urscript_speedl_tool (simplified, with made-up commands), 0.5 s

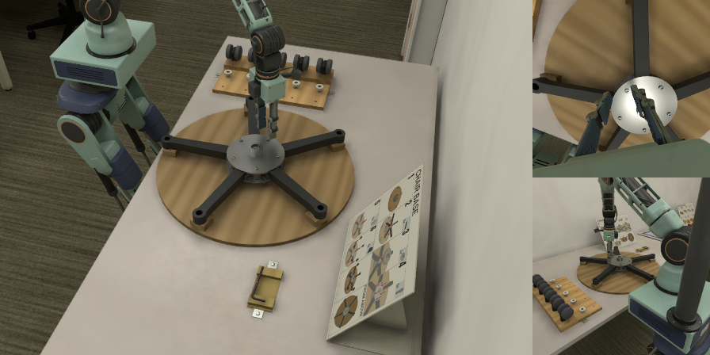R 16 1021 1250, 1 100 0, 52 0 -86, 44. Base. Camera 1116, 1 70 71, 100 -1 0

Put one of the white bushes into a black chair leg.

speedl(in_tool([0.049, -0.226, -0.023, 0.01, -0.01, -0.21]), a=5)
rq_move(174)
set_base([0.000, 0.000, 0.000])
